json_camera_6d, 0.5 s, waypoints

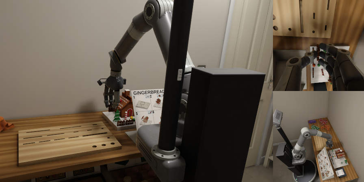R -136 75 1343, -12 93 36, -44 -37 82, 3, tips 0 -15 176, 30 10 178, 0 11 179, -30 10 178. Base. Camera 594, 7 -96 -26
{"arm": {"position": [-0.136, 0.075, 1.343], "rotation": [-0.889, 0.058, -0.454, -0.441, -0.375, 0.816], "gripper": 0.003, "thumb": [0.000, -0.015, 0.176], "index": [0.030, 0.010, 0.178], "middle": [0.000, 0.011, 0.179], "ring": [-0.030, 0.010, 0.178]}, "base": [0.000, 0.000, 0.000]}

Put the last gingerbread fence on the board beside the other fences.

{"arm": {"position": [0.042, 0.048, 1.422], "rotation": [-0.884, 0.059, -0.464, -0.449, -0.383, 0.807], "gripper": 0.000, "thumb": [0.000, -0.009, 0.174], "index": [0.030, 0.008, 0.177], "middle": [0.000, 0.007, 0.178], "ring": [-0.030, 0.008, 0.177]}, "base": [0.000, 0.000, 0.000]}
